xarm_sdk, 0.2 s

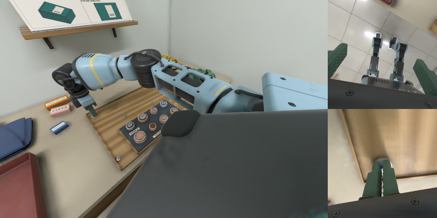R 676 -212 27, 0 1 -100, -98 17 0, 5. L 345 122 320, 0 0 -100, 0 -100 0, 110. Base. Head -60 45. Camera 179 -70 437, 36 -61 -71, -86 -51 0
right.set_servo_cartesian([676.0, -211.6, 27.3, -179.9, 0.8, -100.0])
right.set_gripper_position(36)
left.set_servo_cartesian([344.7, 122.4, 320.0, 180.0, 0.0, 0.0])
left.set_gripper_position(850)
base.move(0.0, 0.0, 0.0)
head.move(-59.5, 45.3)

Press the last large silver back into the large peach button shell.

right.set_servo_cartesian([672.5, -211.4, 48.5, -179.8, 0.8, -100.0])
right.set_gripper_position(0)
base.move(0.0, -0.1, 0.0)
head.move(-59.5, 45.2)
